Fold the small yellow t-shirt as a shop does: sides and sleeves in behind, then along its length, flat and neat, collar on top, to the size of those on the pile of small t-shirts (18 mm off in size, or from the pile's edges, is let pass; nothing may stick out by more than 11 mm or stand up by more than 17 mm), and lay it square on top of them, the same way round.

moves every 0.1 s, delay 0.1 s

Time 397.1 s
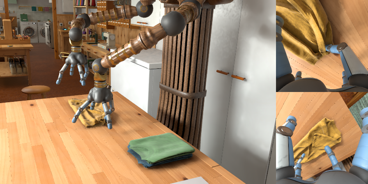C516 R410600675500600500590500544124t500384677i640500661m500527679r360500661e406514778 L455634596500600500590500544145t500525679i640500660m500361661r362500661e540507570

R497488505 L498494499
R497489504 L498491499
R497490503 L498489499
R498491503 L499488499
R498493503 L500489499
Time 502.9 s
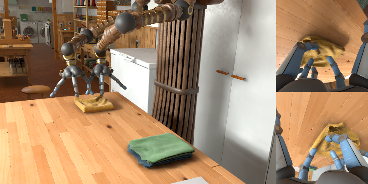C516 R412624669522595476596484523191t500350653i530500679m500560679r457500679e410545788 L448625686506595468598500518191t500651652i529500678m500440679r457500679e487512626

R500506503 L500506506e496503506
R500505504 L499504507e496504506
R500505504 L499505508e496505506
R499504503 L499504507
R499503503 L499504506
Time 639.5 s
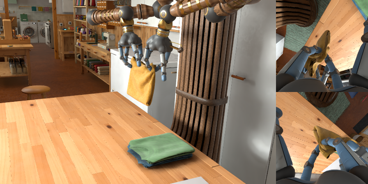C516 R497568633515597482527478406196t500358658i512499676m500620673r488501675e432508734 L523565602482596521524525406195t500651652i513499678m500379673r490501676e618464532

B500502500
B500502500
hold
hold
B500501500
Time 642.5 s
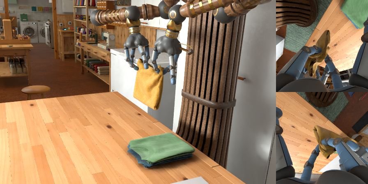C516 R506568618515597482527478406196t500358658i512499676m500620673r488501675e441508719 L532565587482596521524525406195t500651652i513499678m500379673r490501676e627464517

B500509500
B500509500
B500508500
B500507500
B500506500
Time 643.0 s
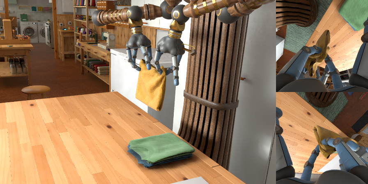C516 R508568614515597482527478406196t500358658i512499676m500620673r488501675e444508715 L535565583482596521524525406195t500651652i513499678m500379673r490501676e630464513

B501506500
B501505500
B500503500
B500502500
hold
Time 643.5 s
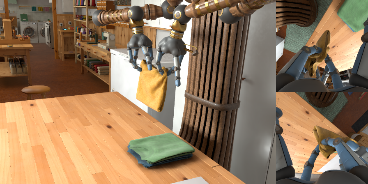C516 R509568611515597482527478406196t500358658i512499676m500620673r488501675e445508713 L536565580482596521524525406195t500651652i513499678m500379673r490501676e631464511

hold
B499501500
hold
hold
B500501501
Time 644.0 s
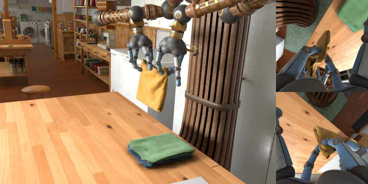C516 R510568611515597482527478406196t500358658i512499676m500620673r488501675e445508713 L536565580482596521524525406195t500651652i513499678m500379673r490501676e631464510

B501502501
B501502500
B500502499
B500503500
B500504500
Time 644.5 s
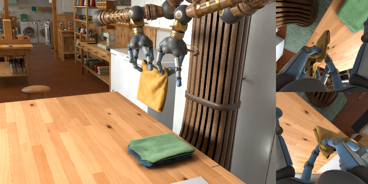C516 R510568610515597482527478406196t500358658i512499676m500620673r488501675e446508711 L537565579482596521524525406195t500651652i513499678m500379673r490501676e632464509

B500504500
B500503500
B500503500
B500504500
B500505500
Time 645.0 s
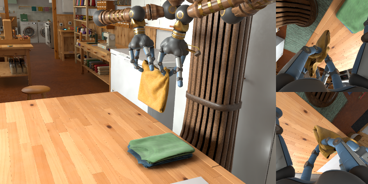C516 R511568608515597482527478406196t500358658i512499676m500620673r488501675e447508710 L538565578482596521524525406195t500651652i513499678m500379673r490501676e633464508

B500505500
B500505500
B500505500
B500505500
B500505500
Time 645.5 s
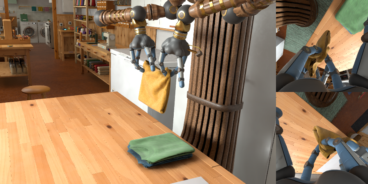C516 R513568606515597482527478406196t500358658i512499676m500620673r488501675e448508707 L539565575482596521524525406195t500651652i513499678m500379673r490501676e634464505

B501505500
B501505500
B500505500
B500506500
B500506500
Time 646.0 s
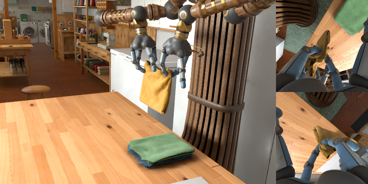C516 R514568604515597482527478406196t500358658i512499676m500620673r488501675e450508705 L540565573482596521524525406195t500651652i513499678m500379673r490501676e636464503

B500505500
B500505501
B500505501
B500505500
B500505499
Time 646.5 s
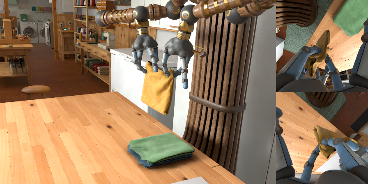C516 R516568601515597482527478406196t500358658i512499676m500620673r488501675e451508702 L542565570482596521525525406195t500651652i513499678m500379673r490501676e637464500

B500505500
B500505500
B500505500
B500505500
B500504500
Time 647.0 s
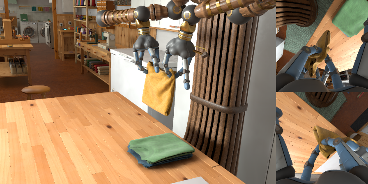C516 R517568599515597482527478406196t500358658i512499676m500620673r488501675e452508700 L544565568482596521525525406195t500651652i513499678m500379673r490501676e639464498

B500504500
B500503500
B501503500
B501503500
B500503500
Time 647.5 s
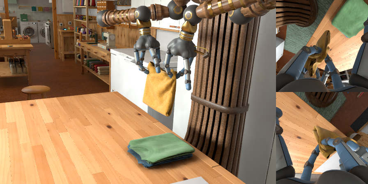C516 R518568597515597482527478406196t500358658i512499676m500620673r488501675e453508698 L544565566482596521525525406195t500651652i513499678m500379673r490501676e639464496

B500502500
B500502500
hold
B500501500
hold
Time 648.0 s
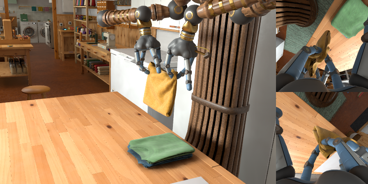C516 R519568596515597482527478406196t500358658i512499676m500620673r488501675e454508697 L545565565482596521525525406195t500651652i513499678m500379673r490501676e640464496

B500501500
hold
B500501500
hold
B500501500
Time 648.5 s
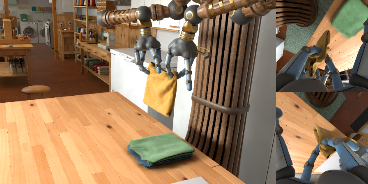C516 R519568596515597482527478406196t500358658i512499676m500620673r488501675e454508697 L545565565482596521525525406195t500651652i513499678m500379673r490501676e640464495

hold
B500502500
B500503500
B500504500
B500504500
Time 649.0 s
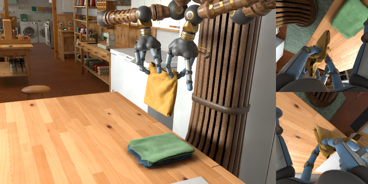C516 R519568595515597482527478406196t500358658i512499676m500620673r488501675e455508696 L546565564482596521525525406195t500651652i513499678m500379673r490501676e641464494

B500505500
B500507500
B500508500
B500508500
B500508501
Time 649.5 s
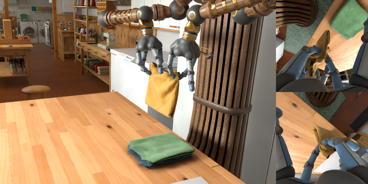C516 R521568592515597482527478406196t500358658i512499676m500620673r488501675e457508693 L548565561482596521525525406195t500651652i513499678m500379673r490501676e643464491

B500509500
B501510500
B501510500
B500510500
B500510500
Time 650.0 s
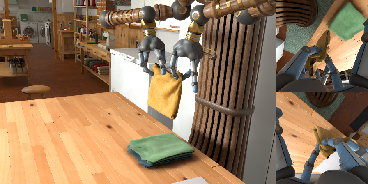C516 R524568587515597482528478406196t500358658i512499676m500620673r488501675e459508688 L550565556482596521525525406195t500651652i513499678m500379673r490501676e645464487

B500511500
B500511500
B500511500
B501510501
B501510500
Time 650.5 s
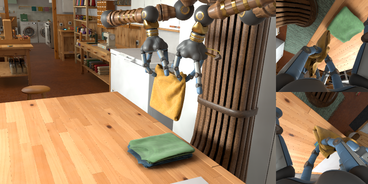C516 R527568582515597482528478406196t500358658i512499676m500620673r488501675e462508683 L553565552482596521525525406195t500651652i513499678m500379673r490501676e649464482

B500509500
B500509500
B500509500
B500508500
B500507500
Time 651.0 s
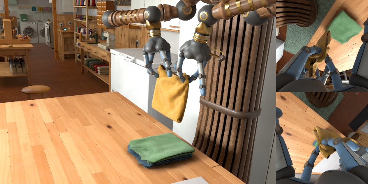C516 R529568578515597482528478406196t500358658i512499676m500620673r488501675e465508679 L556565547482596521525525406195t500651652i513499678m500379673r490501676e651464477

B500506500
B500506500
B500504500
B500503500
B500502500
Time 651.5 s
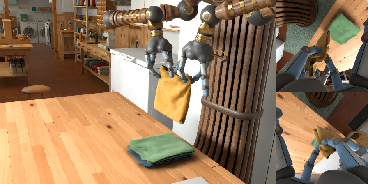C516 R531568575515597482528478406196t500358658i512499676m500620673r488501675e466508677 L558565545482596521525525406195t500651652i513499678m500379673r490501676e652464475

B500502500
hold
hold
hold
B500501500
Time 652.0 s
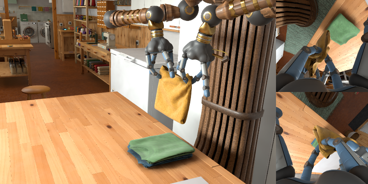C516 R531568575515597482528478406196t500358658i512499676m500620673r488501675e466508676 L558565544482596521525525406195t500651652i513499678m500379673r490501676e653464475

hold
B501502500
B501502500
B500503500
B500503500
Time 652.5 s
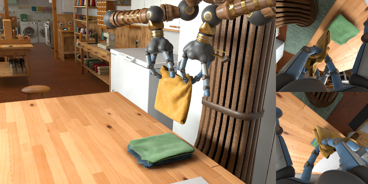C516 R531568574515597482528478406196t500358658i512499676m500620673r488501675e467508675 L558565543482596521525525406195t500651652i513499678m500379673r490501676e653464474

B500503500
B500503500
B500504500
B500504500
B500504500
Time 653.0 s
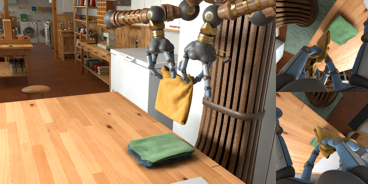C516 R532568573515597482528478406196t500358658i512499676m500620673r488501675e468508674 L559565542482596521525525406195t500651652i513499678m500379673r490501676e654464472

B500504500
B500505500
B500505500
B500505500
B500505501
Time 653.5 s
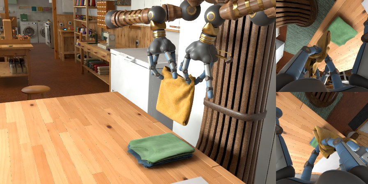C516 R534568570515597482528478406196t500358658i512499676m500620673r488501675e469508672 L561565539482596521525525406195t500651652i513499678m500379673r490501676e656464470

B500505501
B500505500
B500505499
B500506500
B500506500
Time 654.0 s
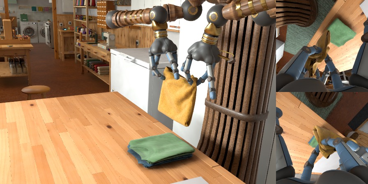C516 R535568568515597482528478406196t500358658i512499676m500620673r488501675e471508669 L562565537482596521525525406195t500651652i513499678m500379673r490501676e657464468

B501505500
B501505500
B500506500
B500506500
B500505500
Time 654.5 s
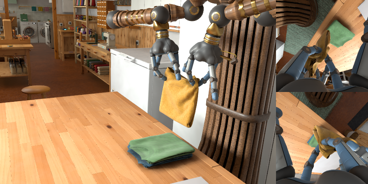C516 R537568565515597482528478406196t500358658i512499676m500620673r488501675e472508666 L563565534482596521525525406195t500651652i513499678m500379673r490501676e659464465

B500505500
B500505500
B500504500
B500504500
B500504500
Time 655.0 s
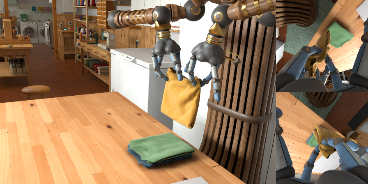C516 R538568563515597482528478406196t500358658i512499676m500620673r488501675e473508664 L565565532482596521525525406195t500651652i513499678m500379673r490501676e660464463

B500504500
B500504500
B500504500
B500504500
B500503501
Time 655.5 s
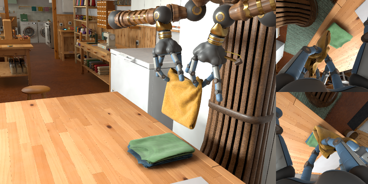C516 R539568561515597482528478406196t500358658i512499676m500620673r488501675e474508662 L566565531482596521525525406195t500651652i513499678m500379673r490501676e661464461

B500502500
B500502500
B500502500
B500502500
hold
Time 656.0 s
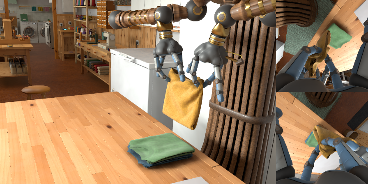C516 R540568560515597482528478406196t500358658i512499676m500620673r488501675e475508661 L567565529482596521525525406195t500651652i513499678m500379673r490501676e662464460

hold
hold
B500502500
B501510500
B501521500
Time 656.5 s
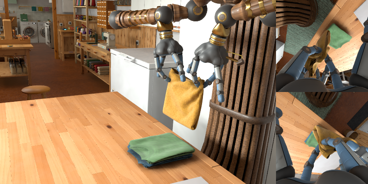C516 R540568559515597481528478407196t500358658i512499676m500620673r488501675e476508660 L567565529482596521525525406195t500651652i513499678m500379673r490501676e663464458

B501527500
B500523501
hold
hold
L496497509499500499500
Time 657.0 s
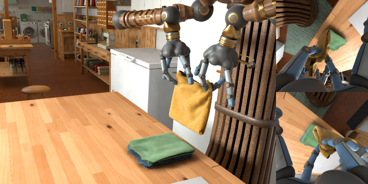C516 R547568549515597483528479406196t500358658i512499676m500620673r488501675e480508652 L574565518481596522525526407195t500651652i513499678m500379673r490501676e668464451

hold
hold
hold
L504501497
hold
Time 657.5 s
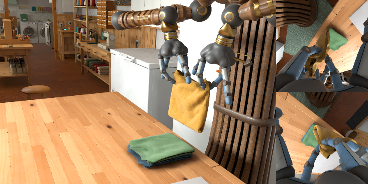C516 R545568552515597482528478407196t500358658i512499676m500620673r488501675e480508652 L572565521482596521525525406195t500651652i513499678m500379673r490501676e667464452

hold
hold
hold
hold
hold
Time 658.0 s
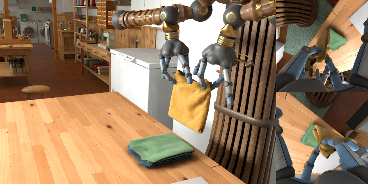C516 R545568552515597482528478406196t500358658i512499676m500620673r488501675e480508652 L572565521482596521525525406195t500651652i513499678m500379673r490501676e667464451

hold
hold
hold
hold
hold
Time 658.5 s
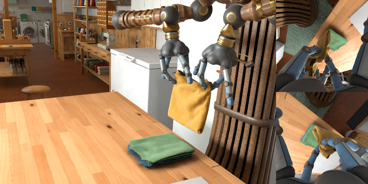C516 R545568551515597482528478406196t500358658i512499676m500620673r488501675e480508652 L572565520482596521525525407195t500651652i513499678m500379673r490501676e667464451

hold
hold
hold
hold
hold
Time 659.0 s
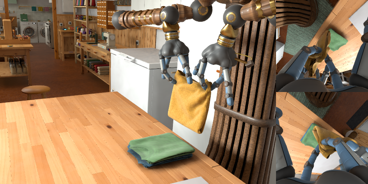C516 R545568551515597482528478406196t500358658i512499676m500620673r488501675e480508652 L572565520482596521525525407195t500651652i513499678m500379673r490501676e667464451

hold
R501501502 L500501501
R501503502 L500502501
R501504502500501500500 L500503501500501500500
R500505502 L499504501
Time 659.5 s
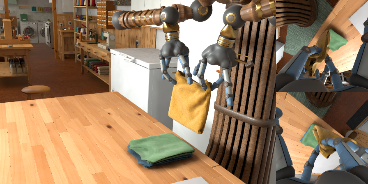C516 R546569551515597482528478406196t500358658i512499676m500620673r488501675e480509652 L572566520482596521525525406195t500651652i513499678m500379673r490501676e667465451

R501506502500502500500 L499505501500502500500
R501508502 L499506501
R501509503500502500500 L499508501500502500500
R501509503 L499508501499502500500
R501509503499502500500 L498508501499502500500
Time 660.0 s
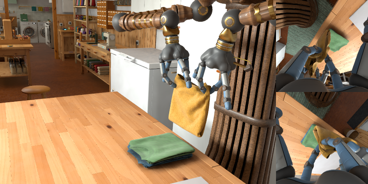C516 R546573552515597482524478405196t500358658i512499676m500620673r488501675e481512653 L571570520483596522522525406195t500651652i513499678m500379673r490501676e665468450

R501509503499502500500 L498508501500502500500
R501509502500502500500 L499508500500502500500
R502509502500502500500 L499508500500502500500
R501509502500502500500 L499508501500502500500
R501508503500502501500 L499507501e494503499
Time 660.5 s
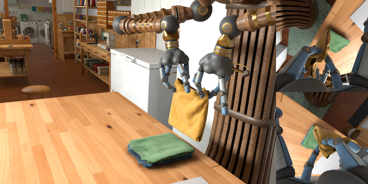C516 R546579552514597481521478405196t500358658i512499676m500620673r488501675e481516654 L570575519484596523518525405195t500651652i513499678m500379673r490501676e663472449

R501507503 L499505501499501500500
R501505502500501500500e500501501 L499504501
R500504502 L499503501500501501500
R500503502500501500500 L500502501
L501501501500501500500
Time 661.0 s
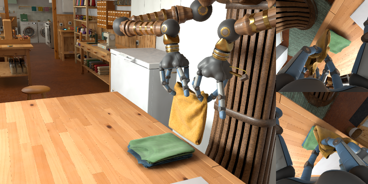C516 R546582553513597481519478404196t500358658i512499676m500620673r488501675e482517655 L569577519484596523516525405195t500651652i513499678m500379673r490501676e662473449

hold
hold
hold
hold
R501500501
hold
